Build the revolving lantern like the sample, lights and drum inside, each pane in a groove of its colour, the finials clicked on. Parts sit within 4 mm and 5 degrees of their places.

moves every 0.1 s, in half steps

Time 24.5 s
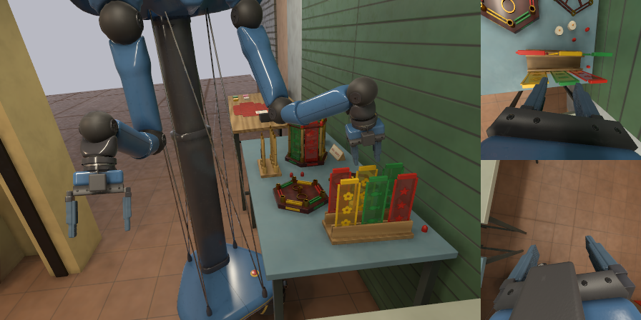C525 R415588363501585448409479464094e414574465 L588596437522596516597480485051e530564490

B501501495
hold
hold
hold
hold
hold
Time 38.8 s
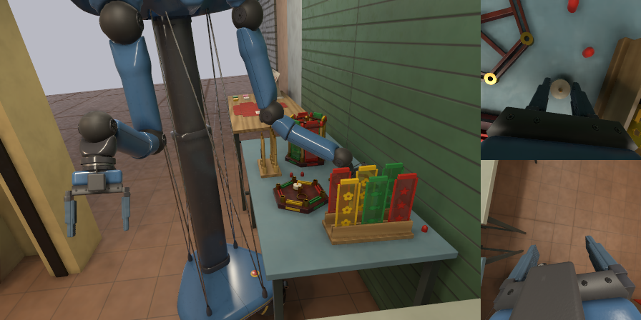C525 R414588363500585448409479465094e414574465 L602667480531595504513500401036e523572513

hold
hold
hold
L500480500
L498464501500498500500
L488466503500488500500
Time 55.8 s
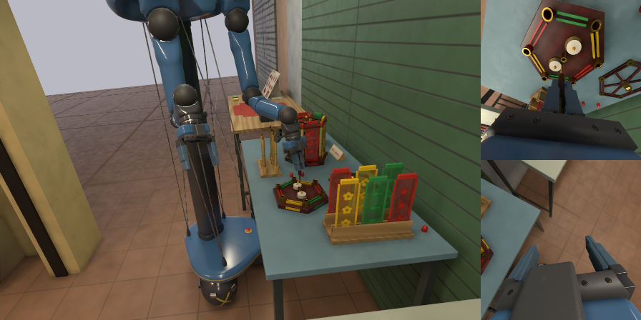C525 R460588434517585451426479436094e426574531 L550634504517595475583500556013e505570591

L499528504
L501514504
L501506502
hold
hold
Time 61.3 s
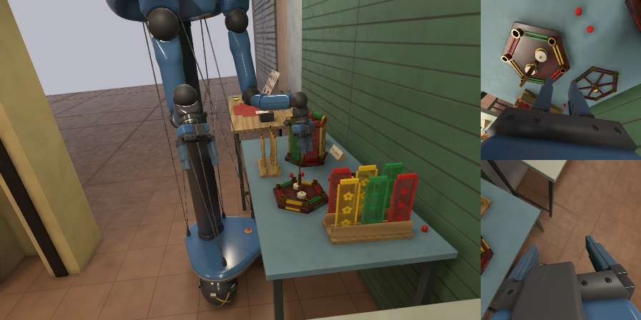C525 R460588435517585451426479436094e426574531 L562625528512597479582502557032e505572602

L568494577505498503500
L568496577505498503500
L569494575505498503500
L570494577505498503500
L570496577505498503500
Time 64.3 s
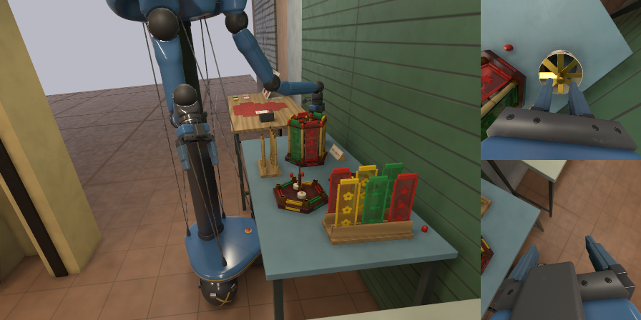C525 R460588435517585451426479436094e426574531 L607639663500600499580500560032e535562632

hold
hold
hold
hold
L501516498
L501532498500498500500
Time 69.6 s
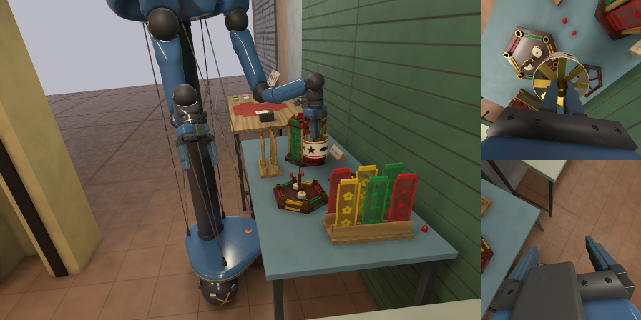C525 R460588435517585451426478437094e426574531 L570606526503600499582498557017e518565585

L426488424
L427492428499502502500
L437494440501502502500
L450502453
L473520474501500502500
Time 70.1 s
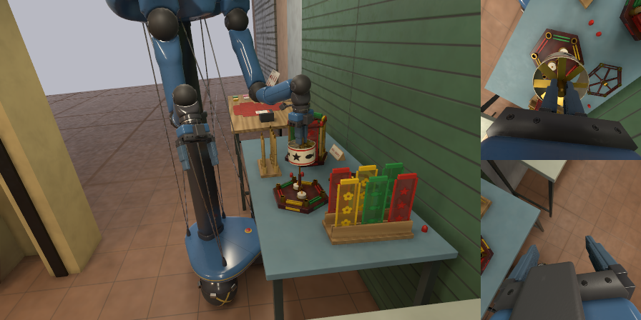C525 R460588434517585451426479437094e426574531 L550605506502600500583498556017e514562575

L492536494
L501542502
L502544501
L500544500
L500540500
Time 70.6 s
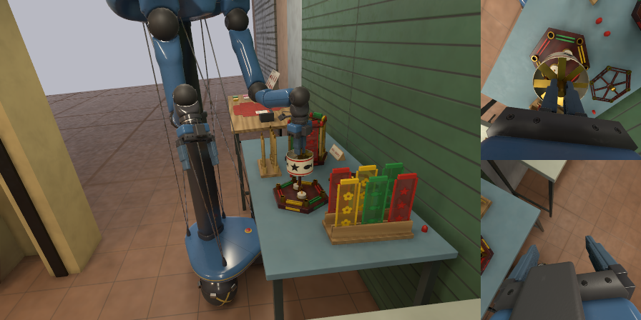C525 R460588435517585451426478436094e426574531 L549616505501600500583499556017e513563576

L500528500
L500516500
L500508500
hold
hold
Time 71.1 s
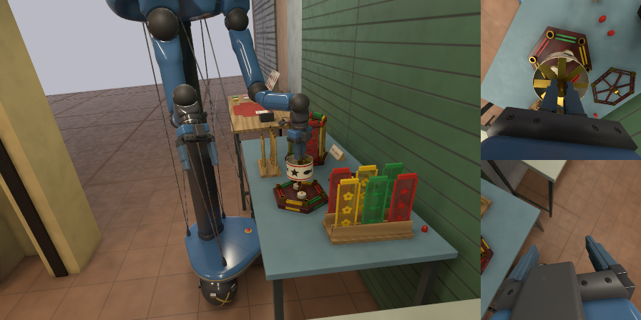C525 R460588435517585451426479436094e426574531 L549621505501600500583499556017e513563576

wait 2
L501500502
L501506504501500502500
L499510504
L501510502
L500510500
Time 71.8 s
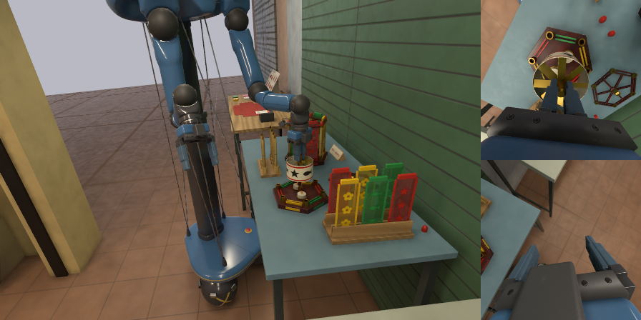C525 R460588435517585451426479436094e426574531 L549623505500600500583500556017e513563576

L500510500
L498508501
L500508500
L500510500
L500510500
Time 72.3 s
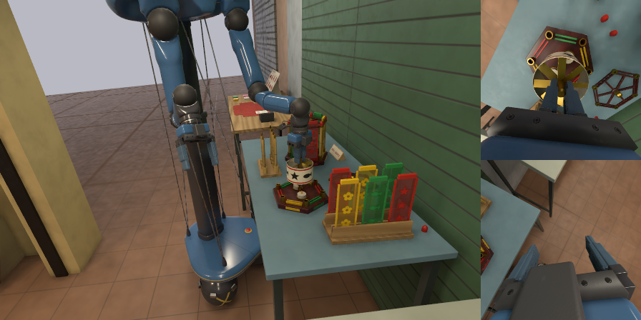C525 R460588435517585451426479436094e426574531 L549626505500600501583500556017e513563576

L500510500
L500510500
L500510500
L498510501
L500508500
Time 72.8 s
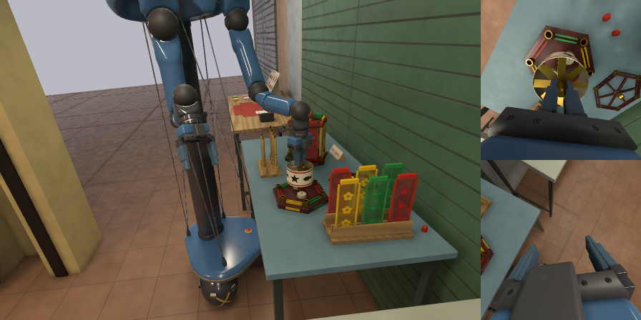C525 R460588435517585451426479436094e426574531 L549629505500600501583500556017e514563576

hold
hold
hold
L499498502500500500515
hold
L500500500
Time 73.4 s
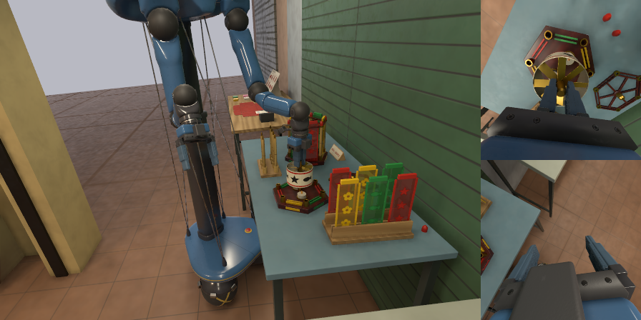C525 R460588435517585451426479436094e426574531 L549629505500600501583500556028e513563576

hold
hold
hold
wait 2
L500478500
L500458500500500500496
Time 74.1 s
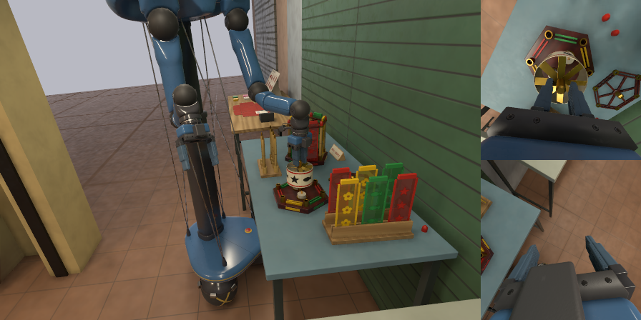C525 R460588435517585451426479436094e426574531 L550626505500600500583500556032e514563576

L498448501
L496448507500498500500
L481462536500494500500
L464478567498490501500
L452486585498490499500
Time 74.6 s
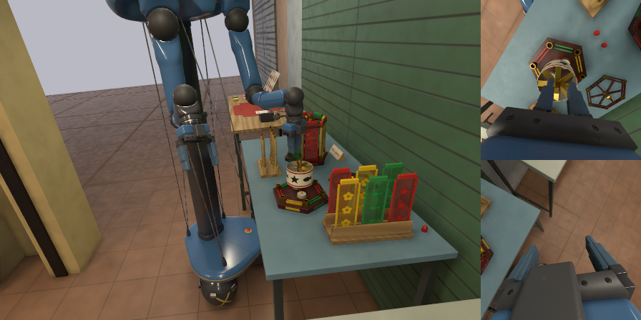C525 R460589434517585451426479436094e426574531 L545616512500600499580500560028e509567584

L448486594499490498500
L447488597500490500500
L446488595500488500500
L446488595500490500500
L446488595500490500500
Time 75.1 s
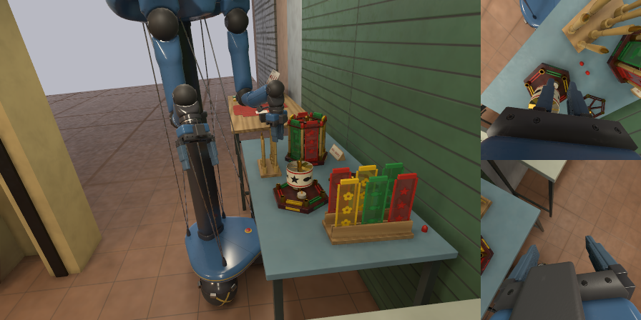C525 R460588435517585451426479436094e426574531 L531612538502600498574500567028e497574609

L448488592500490500500
L447488590502490501500
L449492575502492501500
L455496555502494501500
L469500533503496503500
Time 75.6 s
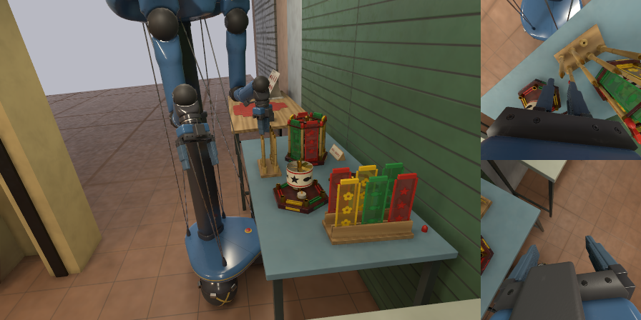C525 R460588435517585451426479437094e426574531 L516609561501600499568500573028e487572632

L483500515
L495500503502498501500
hold
L500500500500500500500
hold
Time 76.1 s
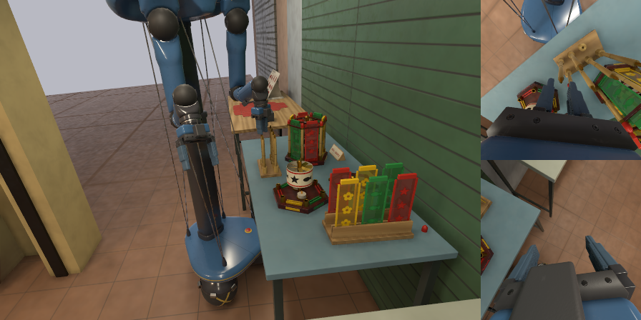C525 R460588434517585451426479436094e426574531 L515609562500600500567500574028e486572634

hold
hold
hold
hold
hold
L500518500
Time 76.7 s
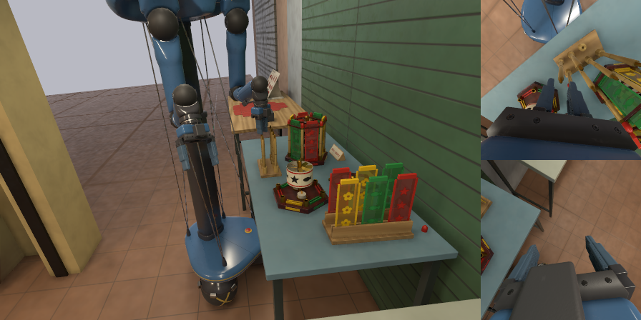C525 R460588435517585451426479436094e426574531 L515609562500600500567500574028e486572634

L500540500
L499556502
L499566502
L500562500
L500550500
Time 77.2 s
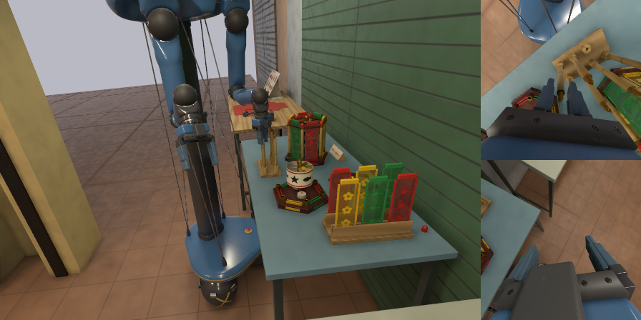C525 R460588435517585451426479436094e426574531 L515625562500600500567500574028e486571636

L500538500
L500528500
L500514500
L500504500
hold
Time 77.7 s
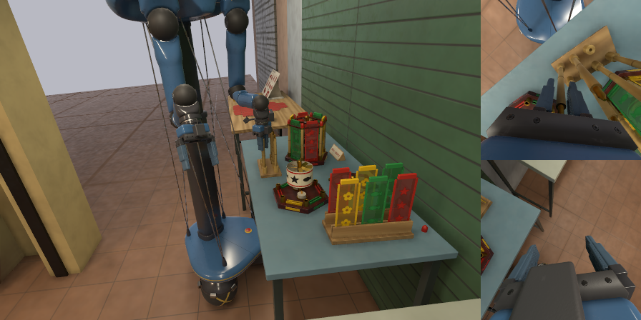C525 R460588435517585451426479436094e426574531 L515631562500600500567500574028e485571637

L500500500500500500472
hold
hold
L500498500
hold
hold
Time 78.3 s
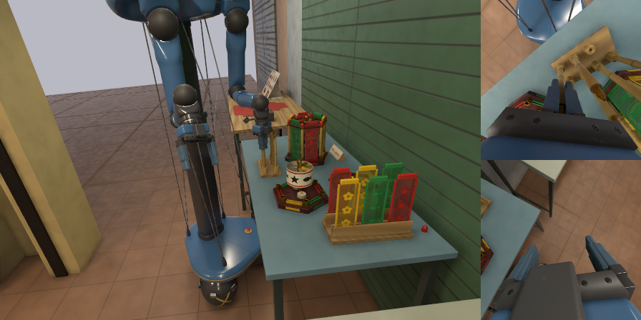C525 R460588435517585451426479436094e426574531 L515631562500600500567500574013e485571637

hold
hold
L500480500
L500460500
L500450500
L503450497
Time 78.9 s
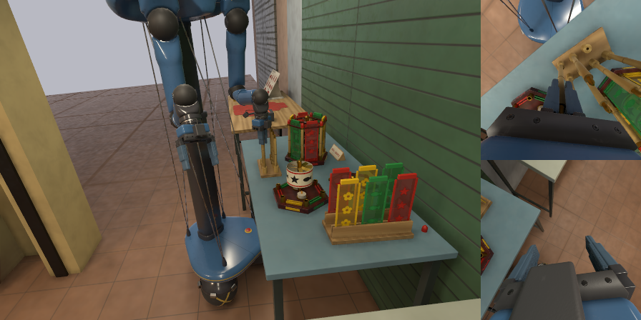C525 R460588435517585451426479436094e426574531 L515624562500600500567500574013e485571636

L523462477
L544476455501498502500
L563488440
L573494433
L580496435
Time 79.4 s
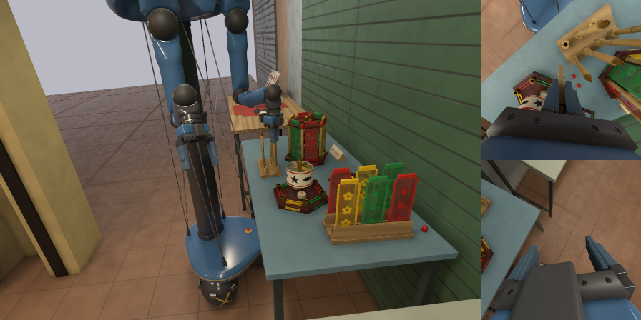C525 R460588434517585451426479436094e426574531 L530618548499600500567501574013e492574619

L581496439499498498500
L581496439
L581496439
L582496441
L582496441
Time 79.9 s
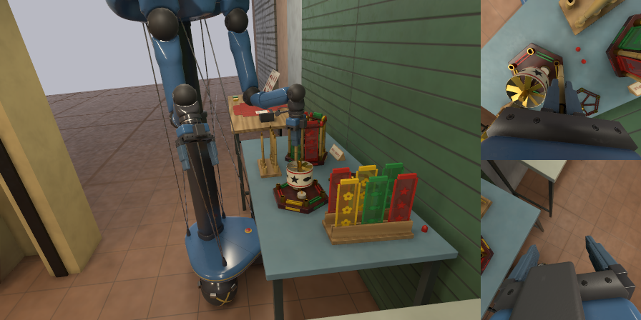C525 R460588435517585451426479437094e426574531 L553617531499600500566500575013e506571598

L580494442498498499500
L576494443
L564494452
L549498466500500500500
L526514483
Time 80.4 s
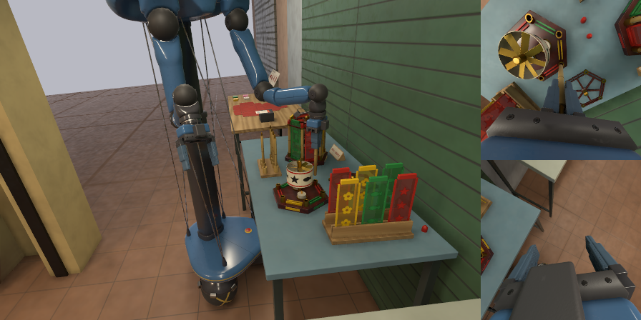C525 R460588434517585451426479436094e426574531 L570616519499600500566501576013e520563582

L507528494
L500524500
L498512501
L498504501
hold
L500500500
hold
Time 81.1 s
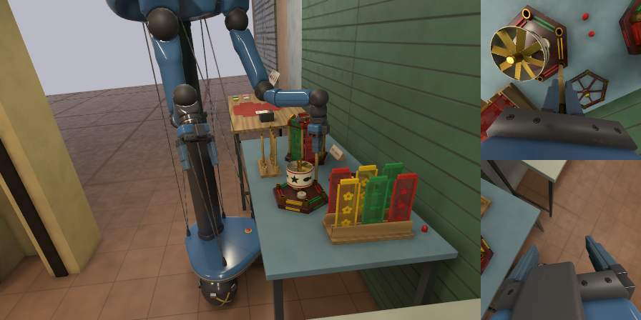C525 R460588435517585451426479436094e426574531 L571621518499600500565501576013e521563581

hold
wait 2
L499502502
L497504505
L497504505
L497504503
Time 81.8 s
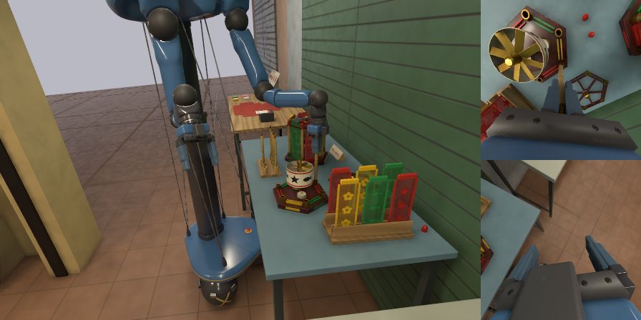C525 R460588435517585451426479436094e426574531 L570622519500600499565501576013e521563582

L499508502
L498512501
L498512501
L500510500
L500510500
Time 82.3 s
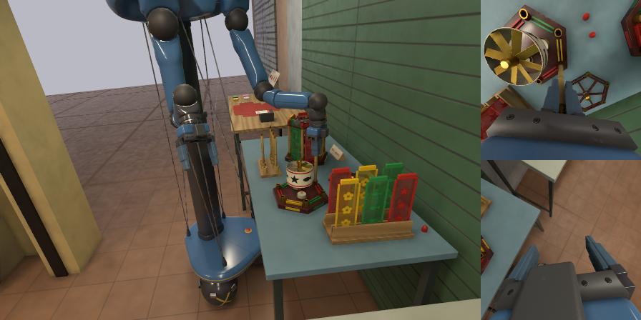C525 R460588435517585451426479436094e426574531 L570625519500600500565501576013e520564582

L500510500
L500510500
L500510500
L500510500
L500510500
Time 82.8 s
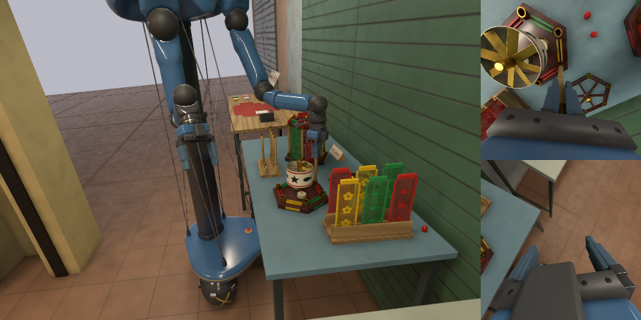C525 R460588435517585451426479436094e426574531 L570628519499600500565501576013e521563582

L500510500
L498510501
hold
hold
L500502500
hold
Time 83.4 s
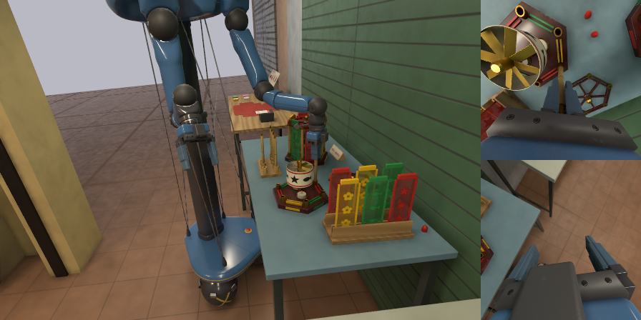C525 R460588435517585451426479437094e426574531 L570630519500600500566500576013e521563582

L500502500500500500515
hold
hold
hold
hold
hold
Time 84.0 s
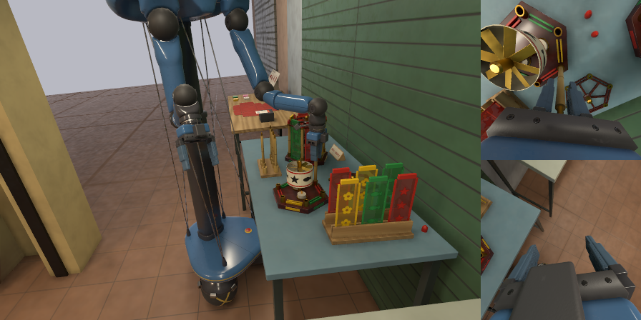C525 R460588435517585451426479436094e426574531 L570630519500600500566500576028e521563582

L501478502
L500458500
L500450500
L500446500
L500444500
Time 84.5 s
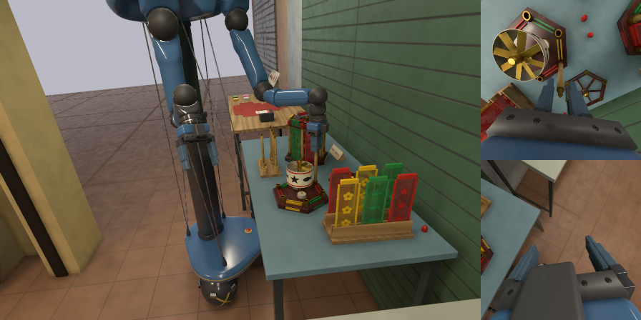C525 R460588435517585451426479436094e426574531 L570620519500600499566500576028e520564582

L498444501
L492448508
L482456517499500498500
L458474538497500497500
L437490558497500497500
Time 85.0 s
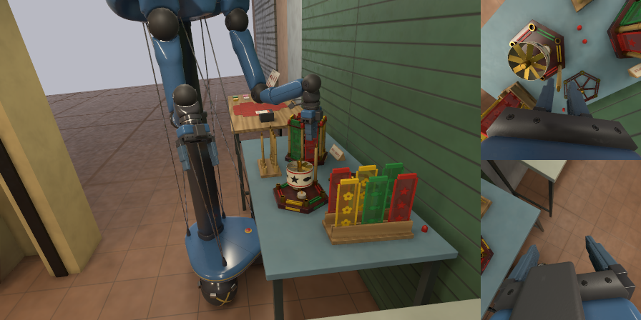C525 R461588434517585451426479436094e426574531 L564607525502600498565500576028e516566586

L428498571497500497500
L426502573
L424504574498500499500
L426504573498500499500
L428502573
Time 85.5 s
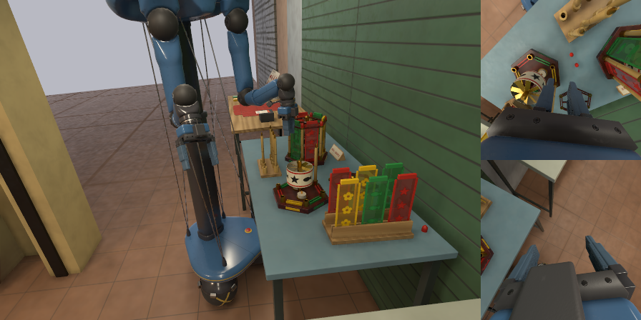C525 R460588435517585451426479436094e426574531 L543607545504600495566501576028e499574608

L428502573
L426500573
L427498575502502501500
L429502575505502503500
L432506572505502505500
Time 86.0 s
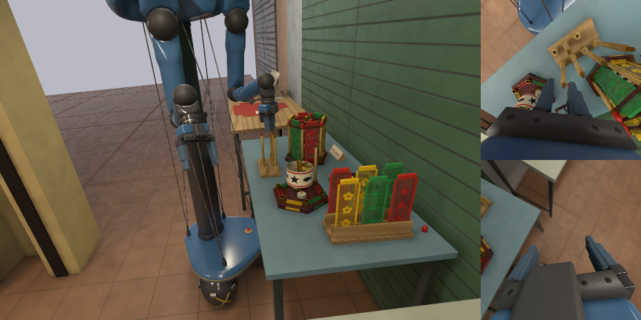C525 R460588435517585451426479436094e426574531 L525607564504600497566500575028e484572632

L443508560505502505500
L458510546505502505500
L474508527
L487504512
L495502503501500502500
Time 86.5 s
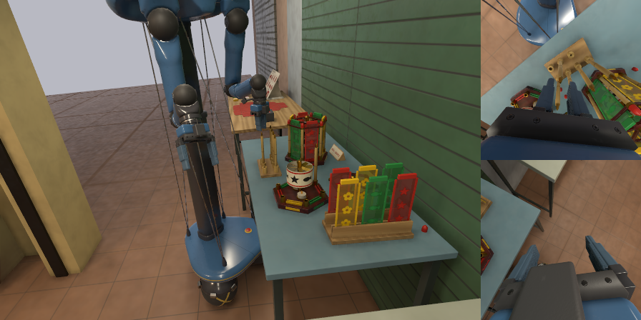C525 R460588435517585451426479437094e426574531 L514609575501600500567500574028e479568645

hold
hold
hold
hold
L500518500
L502540499
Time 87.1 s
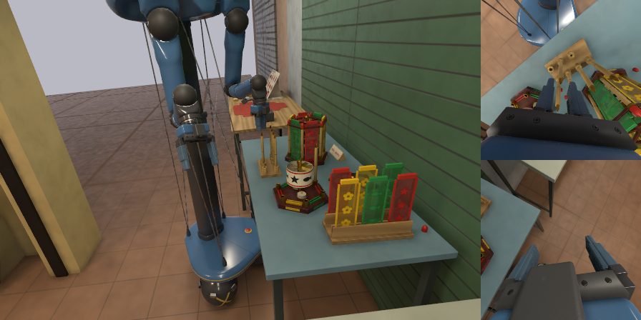C525 R460588435517585451426479436094e426574531 L514610575500600500567500574028e479568645

L501558498
L499566498
L500562500
L500552500
L500538500
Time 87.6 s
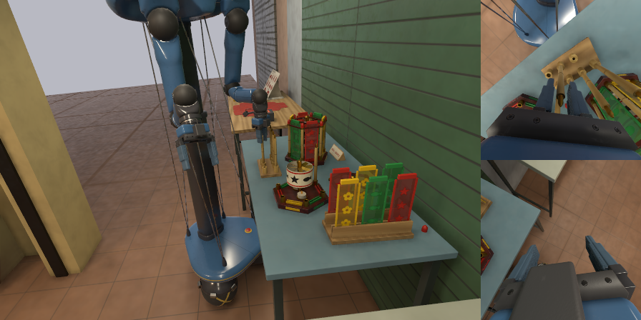C525 R460588435517585451426479436094e426574531 L514626574500600500567500574028e478567646

L498528501
L500514500
L500504500
hold
L500500500500500500472
hold
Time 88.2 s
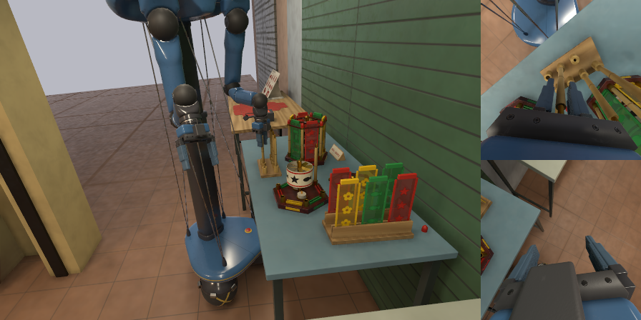C525 R460588435517585451426479436094e426574531 L514631574500600500567500574028e478567646

L500498500
hold
hold
hold
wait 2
L500480500
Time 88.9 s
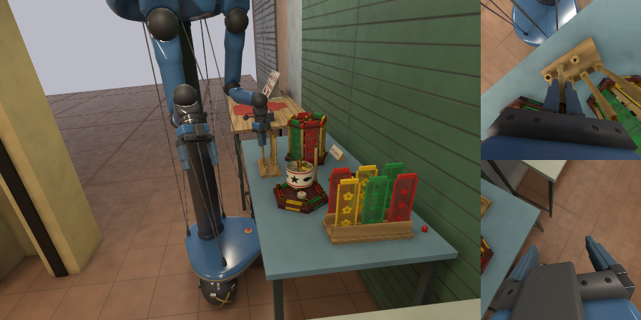C525 R460588435517585451426479436094e426574531 L514631574500600500567500574013e478567646

L500460500
L500450500
L499448498500502500500
L505452486498512499500
L511456470495522497500
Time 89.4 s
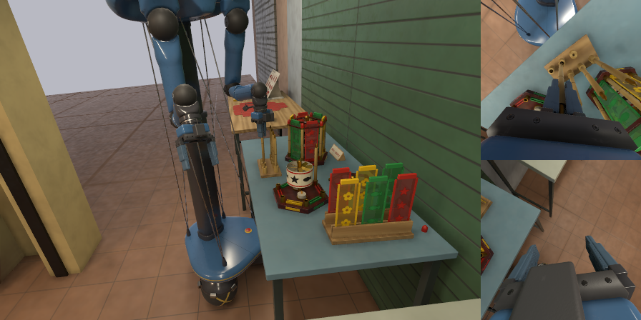C525 R460588435517585451426479437094e426574531 L515617572501600498572501570013e479567645

L521458447492526494500
L532456425492530492500
L542456417492530492500
L551456418494528491500
L559456425493526489500
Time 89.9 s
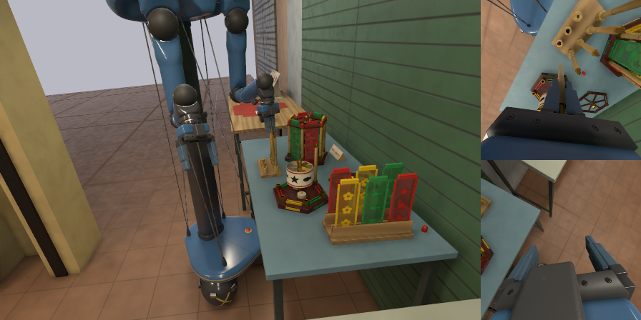C525 R460588434517585451426479437094e426574531 L526605552507599490588499548013e488573628

L564458429495526487500
L569460432496526486500
L571460434497524488500
L571462432497524490500
L568464428497526490500
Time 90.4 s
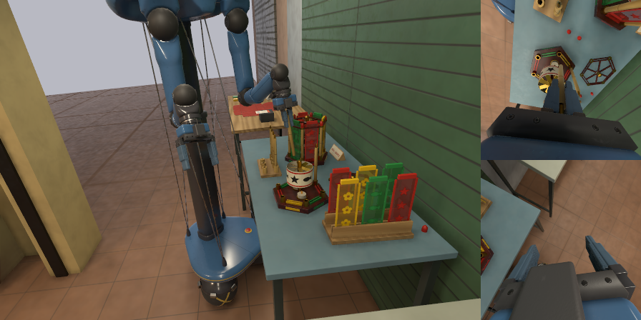C525 R460588435517585451426479437094e426574531 L543595535514598485596491527013e499573605

L568470426500526492500
L565478425502526493500
L563490424505528497500
L561506424506530498500
L555526426509530502500
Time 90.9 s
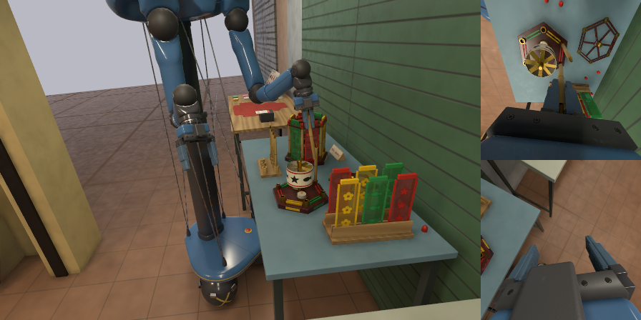C525 R460588435517585451426479437094e426574531 L563592512513598485599487497013e514566584

L548542430511530503500
L537552435512530505500
L526558441512530507500
L514562451512530507500
L507562463510528508500
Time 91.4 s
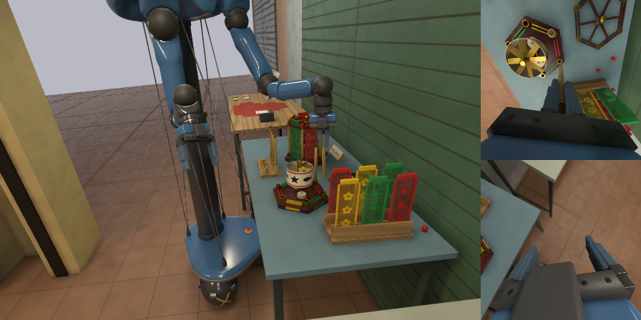C525 R460588434517585451426478437094e426574531 L572607495504600495595495468013e525554567

L502558477510524506500
L499550490508520506500
L497544497505512503500
L498538501
L498528501500500500500
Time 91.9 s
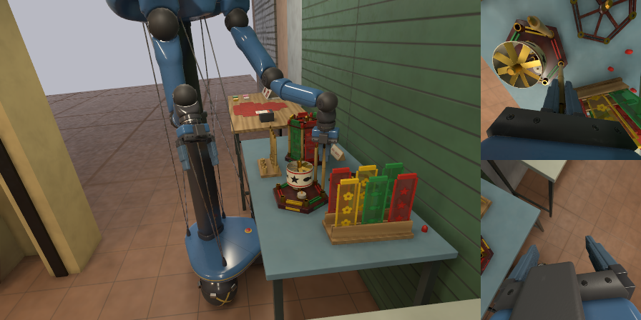C525 R460588435517585451426479436094e426574531 L572620493500600501590500456013e529546559

L498514501
hold
hold
L500500500
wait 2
L501500502
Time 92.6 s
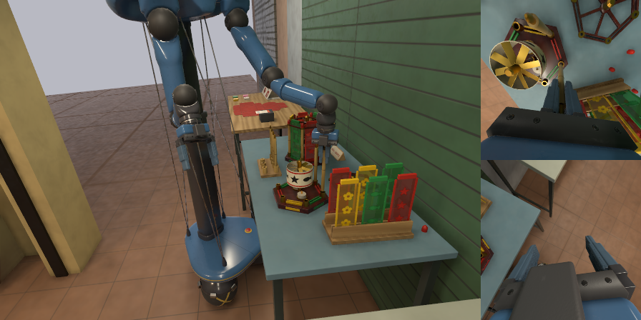C525 R460588435517585451426479436094e426574531 L572621493500600500590500456013e530545559

L501502504
L500506506499500498500
L500508506
L501510502
L500510500
